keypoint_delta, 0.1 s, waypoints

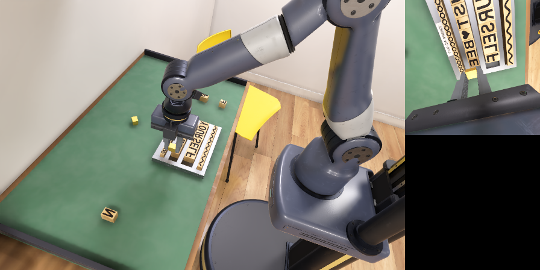R 0 553 455, 0 100 1, 96 0 -26, 21. Base. Camera 627, 11 73 67, 99 -15 0

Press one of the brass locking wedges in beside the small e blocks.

R505506493508499495490499498 B501500500
